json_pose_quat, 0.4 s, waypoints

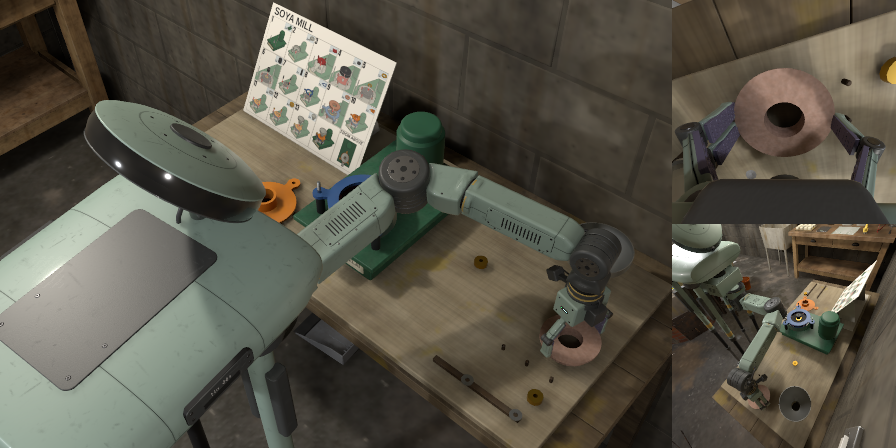R 615 -440 53, 0 0 -100, -93 37 0, 110. Base. Camera -303 -647 1285, 53 45 -72, 61 -79 -5
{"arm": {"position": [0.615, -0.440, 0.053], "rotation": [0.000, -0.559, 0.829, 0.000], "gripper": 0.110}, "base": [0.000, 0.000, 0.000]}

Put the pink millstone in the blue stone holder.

{"arm": {"position": [0.616, -0.293, 0.121], "rotation": [0.000, -0.560, 0.829, 0.000], "gripper": 0.101}}
